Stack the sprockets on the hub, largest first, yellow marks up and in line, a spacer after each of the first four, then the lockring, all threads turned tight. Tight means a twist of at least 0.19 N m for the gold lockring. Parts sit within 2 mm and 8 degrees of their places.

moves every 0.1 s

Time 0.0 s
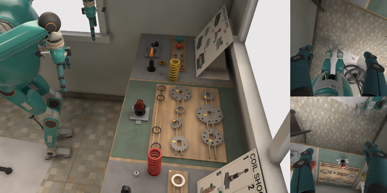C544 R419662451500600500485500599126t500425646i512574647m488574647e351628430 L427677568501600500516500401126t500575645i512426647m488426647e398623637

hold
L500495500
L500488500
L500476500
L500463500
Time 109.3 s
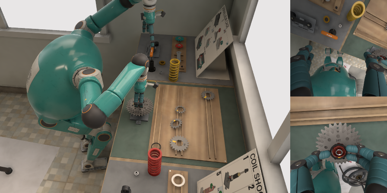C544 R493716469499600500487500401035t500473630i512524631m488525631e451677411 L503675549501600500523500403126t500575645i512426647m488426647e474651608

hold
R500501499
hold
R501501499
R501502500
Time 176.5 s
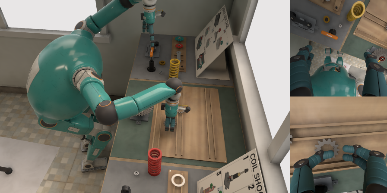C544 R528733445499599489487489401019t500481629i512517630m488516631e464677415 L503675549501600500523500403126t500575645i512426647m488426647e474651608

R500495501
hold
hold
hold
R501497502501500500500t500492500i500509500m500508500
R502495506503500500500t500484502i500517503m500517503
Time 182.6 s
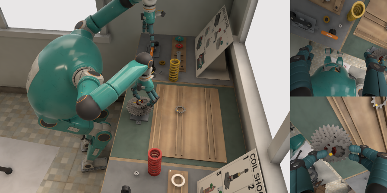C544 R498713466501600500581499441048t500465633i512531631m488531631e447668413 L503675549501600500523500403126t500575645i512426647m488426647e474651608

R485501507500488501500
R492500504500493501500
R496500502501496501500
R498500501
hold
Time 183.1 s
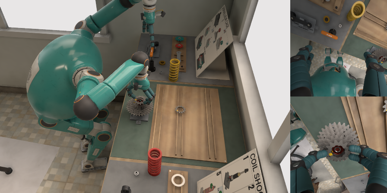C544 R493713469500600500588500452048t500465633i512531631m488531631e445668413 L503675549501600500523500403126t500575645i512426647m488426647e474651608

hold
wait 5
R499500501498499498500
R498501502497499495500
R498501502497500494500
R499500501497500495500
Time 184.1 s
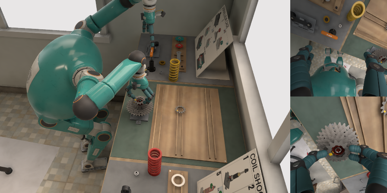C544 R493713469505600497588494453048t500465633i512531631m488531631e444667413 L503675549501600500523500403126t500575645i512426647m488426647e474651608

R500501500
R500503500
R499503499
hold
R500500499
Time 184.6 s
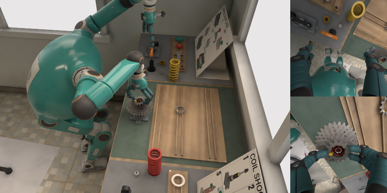C544 R492714469508600495588491453048t500465633i512531631m488531631e444667413 L503675549501600500523500403126t500575645i512426647m488426647e474651608

R502500500
R502500500
R502500499
R502500499501502500500
R502500499501503501500
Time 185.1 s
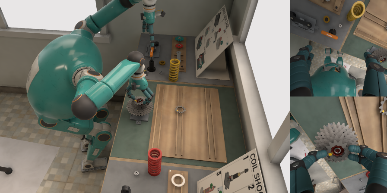C544 R493714469507600496587492452048t500464633i512529631m488530631e444667413 L503675549501600500523500403126t500575645i512426647m488426647e474651608

R502501499501499503500
R502501500502494504500
R501501500503497505500
R501502500503502505500
R500502500502502505500
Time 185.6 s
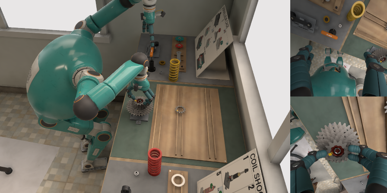C544 R493715469500600500589500454048t500464633i512529631m488529631e445667413 L503675549501600500523500403126t500575645i512426647m488426647e474651608

R500502500502501504500
R500503500
R499503500501500501500
R499502501
hold
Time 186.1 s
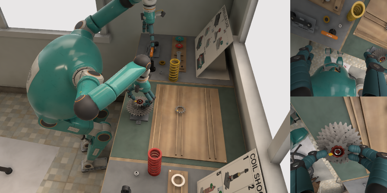C544 R493716469496600502588505453048t500465633i512530631m488530631e446667413 L503675549501600500523500403126t500575645i512426647m488426647e474651608

hold
R500500500
hold
Ri500497500
Rt500502500i500501503m500501503
Rt500500502i500505505m500505505
Rt500498503i500507506m500506506
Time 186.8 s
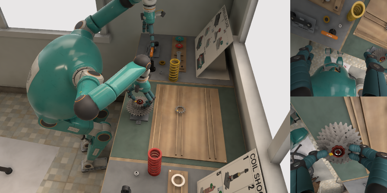C544 R493716469496600502588505453049t500465633i512532634m488532634e446667413 L503675549501600500523500403126t500575645i512426647m488426647e474651608

Rt500497502m500505504
Ri500503502
Ri500502501m500502501
hold
R500500500t500499501
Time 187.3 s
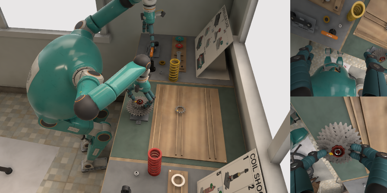C544 R493716469496600502588505453057t500462635i512537638m488537638e446667413 L503675549501600500523500403126t500575645i512426647m488426647e474651608

R500499500
R500496500499500499500
R499493500499500498500
R499491500499500498500
R499492500499500498500
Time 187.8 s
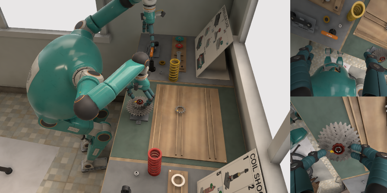C544 R493713469498600501588502453059t500462636i512537638m488537638e446667413 L503675549501600500523500403126t500575645i512426647m488426647e474651608

R500494500
R500497500500500499500
R500498501
hold
hold
hold
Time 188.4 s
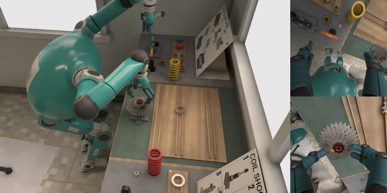C544 R492711469500600500588500453059t500462636i512537638m488537638e446667413 L503675549501600500523500403126t500575645i512426647m488426647e474651608

R507500500t500502499i500499500m500499500
R516500501t500505498i500497499m500497499
R530501502499501499500t500502499i500499500m500499500
R541503503t500504499i500497499m500497499
R548506504500501499500t500507498i500495499m500495499
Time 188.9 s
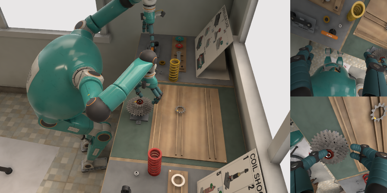C544 R502712470500600500588500452054t500465635i512536637m488536637e459672414 L503675549501600500523500403126t500575645i512426647m488426647e474651608

R550509504500502499500t500507498i500494499m500494499
R549513504i500496499m500496499
R547517504499501499500t500493501i500504499m500504499
R546521504499501499500e532522516
R545523504499502498500e527518516
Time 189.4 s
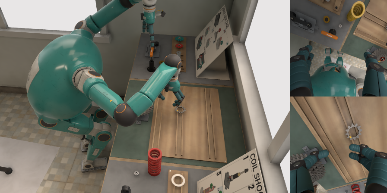C544 R530720472500600500586500450051t500466634i512534636m488534636e481687422 L503675549501600500523500403126t500575645i512426647m488426647e474651608

R539521503t500498500e522515515
R531518502t500500499
R520514501
R509510501t500499500
R502507500
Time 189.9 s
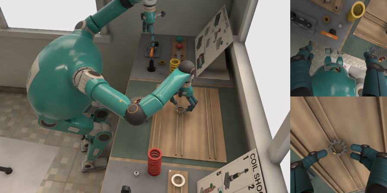C544 R544729473501600499586499449054t500464634i512536636m488536636e489693428 L503675549501600500523500403126t500575645i512426647m488426647e473651608

R500504500
hold
R500500500
R500500500
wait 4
R498504499500502500500
R496508499500503499500
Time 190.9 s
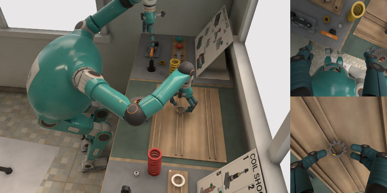C544 R544730473502600499585498448055t500463634i512536636m488536636e489693427 L503675549501600500523500403126t500575645i512426647m488426647e474651608

R497509499
R499509500
R500507500
R500504500
R500502500
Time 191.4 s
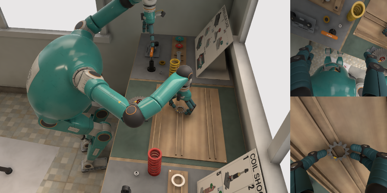C544 R543734472503600499584497446055t500463634i512536636m488536636e487694426 L503675549501600500523500403126t500575645i512426647m488426647e474651608

hold
hold
hold
Rt500505495i500495495m500495495
hold
Ri500496496m500496496
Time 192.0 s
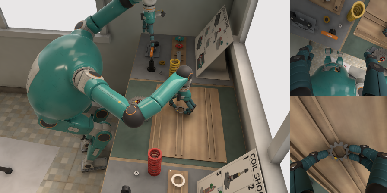C544 R543735472503600499584497446046t500468630i512531631m488531631e487694426 L503675549501600500523500403126t500575645i512426647m488426647e474651608

Ri500497499m500496499
Rt500501500i500495500m500495500
Rt500502501i500495500m500495500
Rt500498502i500499500m500499500
Rt500502501i500498499m500498499
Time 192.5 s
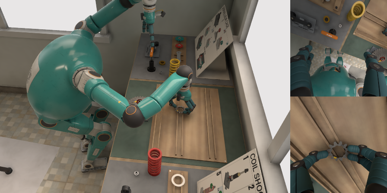C544 R543734472503600499584497446044t500467630i512528631m488528631e487694426 L503675549501600500523500403126t500575645i512426647m488426647e474651608

R500497500
R499490500t500504498i500498499m500497499
R492481499500503500500
R481473498500508500500
R469469497500513500500
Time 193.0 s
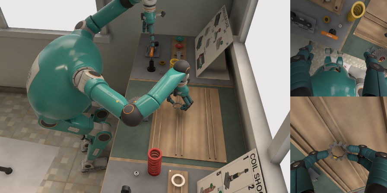C544 R538725472503600499580497440043t500468630i512528631m488528631e486691425 L503675549501600500523500403126t500575645i512426647m488426647e474651608

R460470497500515500500
R455475496500517501500
R452480496500518501500
R450486496500517501500
R447491496500517501500
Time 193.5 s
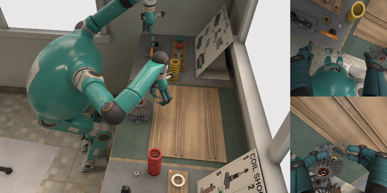C544 R513714470503600498558497418043t500468630i512528631m488528631e469679417 L503675549501600500523500403126t500575645i512426647m488426647e474651608

R449495496501516501500
R455499497501514501500e453477493
R466501497501511502500
R478500498501507501500
R488500499500504501500
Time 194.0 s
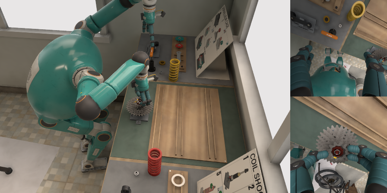C544 R494713469502600498540498408043t500468630i512528631m488528631e447668413 L503675549501600500523500403126t500575645i512426647m488426647e474651608

R494500500500502501500
R498500500
R499500500
hold
hold
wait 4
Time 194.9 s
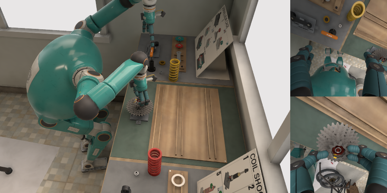C544 R493713469501600498539498408043t500468630i512528631m488528631e445667413 L503675549501600500523500403126t500575645i512426647m488426647e474651608

R500500500498501499500
R500500500496500498500
R500501501494500498500
R500502502493500497500
R500501502493500498500t500505498i500496499m500496499
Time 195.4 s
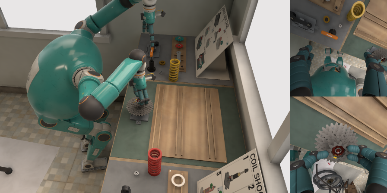C544 R493714469504599490538490408042t500468630i512528631m488528631e450668413 L503675549501600500523500403126t500575645i512426647m488426647e474651608

R500501501495500498500
R499502500
R499503500
R499502500
hold
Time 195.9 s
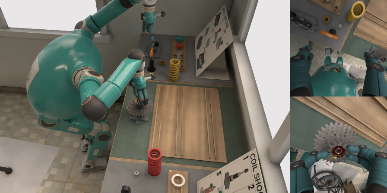C544 R492715469506599486538485409042t500468629i512527631m488528631e452669414 L503675549501600500523500403126t500575645i512426647m488426647e474651608

R500500499
R501500499
R501500498
hold
R501500498501502500500
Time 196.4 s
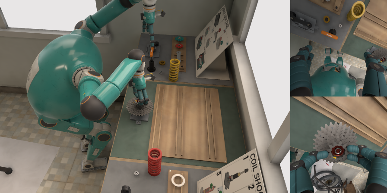C544 R492715469506599486538485409042t500468629i512527631m488527631e451669414 L503675549501600500523500403126t500575645i512426647m488426647e474651608

R501501498502503501500
R501501498503499502500
R502501498504494502500
R501501499505497502500
R501502499505502502500
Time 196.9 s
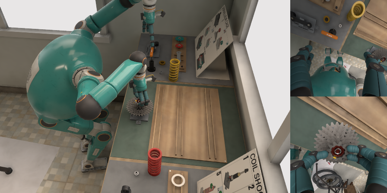C544 R493715469502600494540493409042t500467629i512526631m488526631e448668413 L503675549501600500523500403126t500575645i512426647m488426647e474651608

R501502499505502502500
R500502500505501502500
hold
hold
hold
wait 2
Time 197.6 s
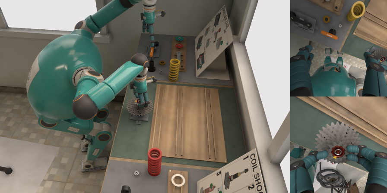C544 R493716469500600499539499408042t500468629i512527631m488527631e444667413 L503675549501600500523500403126t500575645i512426647m488426647e474651608

Rt500503499i500499500m500499500 L495500505
Rt500499500i500499500m500499500 L489500511
Rt500499501i500502500m500502500 L481500521
R500499501t500497504i500503500m500503500 L473500528
R501493503t500497505i500504500m500504500 L468499533
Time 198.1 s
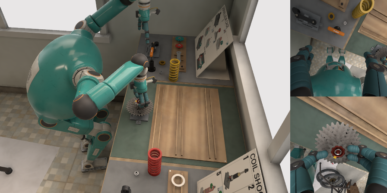C544 R493716469500600499539499408045t500466631i512528631m488528631e445667413 L495675557501600500523500403126t500575645i512426647m488426647e471651619

R502487506500499500500t500499502 L466500535
R505485516t500502498 L469500532
R509485528500498500500 L473500528
R512486534500497500500i500502500m500502500 L475500527
R513485537500497500500i500503502m500503502e580535528 L475500527e482500526
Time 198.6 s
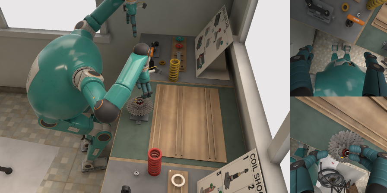C544 R496708480500600499542499409047t500467631i512531631m488531631e468677416 L479675573502600500523500403126t500575645i512426647m488426647e464653637

R513484539500497500500t500499500e564515536 L475500526e481500525
R513482543499497500500e549493541 L479499521e484500520
R514482547499497500500t500499501e540483543 L485499515e488500514
R516484549500497500500e533479545 L493500508
R516487550501496500500e525477544
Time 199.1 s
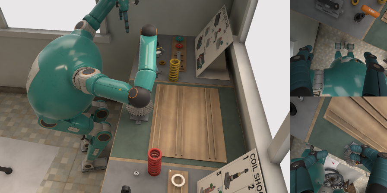C544 R504699503499600499546499411051t500466632i512534633m488534633e495675439 L470675583501600500523500403126t500575645i512426647m488426647e456653647

R516490551501496499500e518474543 L500500500
R516493552501497499500e513473542
R516495551501497499500e511477543
R517497551501497500500e512485546
R517499552501497500500e512492548
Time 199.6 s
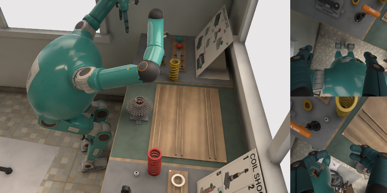C544 R512695531499600499552499414051t500466632i512534633m488534633e503663463 L470675583501600500523500403126t500575645i512426647m488426647e456653647

R517499553501497499500
R516499552501497499500
R516499552501497499500
R517500552501497499500
R517500552501497500500
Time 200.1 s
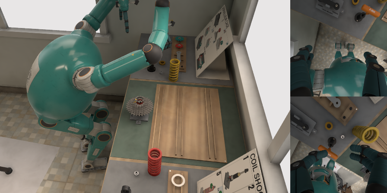C544 R521695560500600499556499417051t500466632i512534633m488534633e506662492 L470675583501600500523500403126t500575645i512426647m488426647e456653647

R514509543501497500500
R510520532
R507529518501499499500
R503532506
R500533500
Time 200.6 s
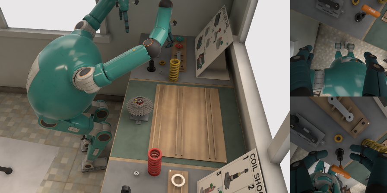C544 R526706574500600499559499419051t500466632i512534633m488534633e506667506 L470675583501600500523500403126t500575645i512426647m488426647e456653647

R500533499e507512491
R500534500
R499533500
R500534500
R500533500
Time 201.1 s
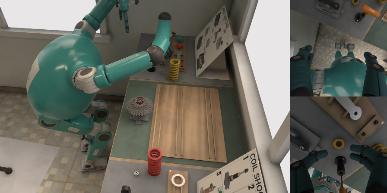C544 R526722574500600500559500419051t500466632i512534633m488534633e509675503 L470675583501600500523500403126t500575645i512426647m488426647e456653647

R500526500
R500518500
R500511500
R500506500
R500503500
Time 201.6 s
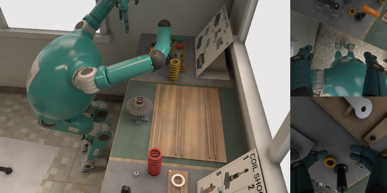C544 R526733574501600500558500419051t500466632i512534633m488534633e511680502 L470675583501600500523500403126t500575645i512426647m488426647e456653647

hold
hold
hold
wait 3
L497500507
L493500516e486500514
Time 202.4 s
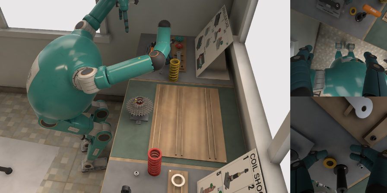C544 R526733574500600500558500419051t500466632i512534633m488534633e511680502 L469675585501600500523500403126t500575645i512426647m488426647e455653648

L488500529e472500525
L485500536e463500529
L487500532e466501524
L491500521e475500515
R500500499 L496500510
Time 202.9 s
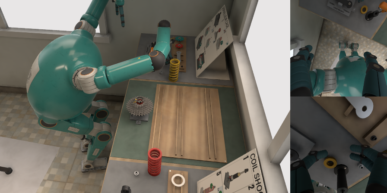C544 R526733574500600500558500419051t500466632i512534633m488534633e511680502 L463675599501600500523500403126t500575645i512426647m488426647e440653660

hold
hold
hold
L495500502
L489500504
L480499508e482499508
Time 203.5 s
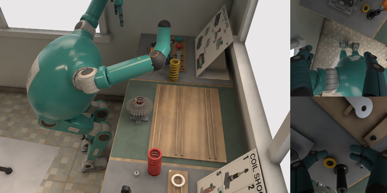C544 R526733574500600500558500419051t500466632i512534633m488534633e511680502 L460675600501600500523500403126t500575645i512426647m488426647e437654661

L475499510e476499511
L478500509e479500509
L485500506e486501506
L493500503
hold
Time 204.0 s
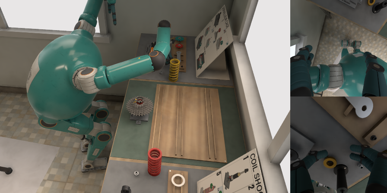C544 R526733574500600500558500419051t500466632i512534633m488534633e511680502 L451675604501600500523500403126t500575645i512426647m488426647e428654665

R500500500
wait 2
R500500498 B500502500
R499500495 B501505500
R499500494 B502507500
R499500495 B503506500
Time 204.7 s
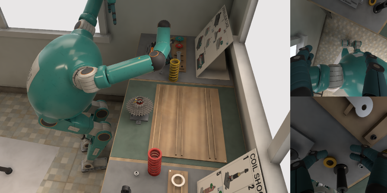C544 R526733574501600500558500419051t500466632i512534633m488534633e511680502 L451675606501600500523500403126t500575645i512426647m488426647e428654667

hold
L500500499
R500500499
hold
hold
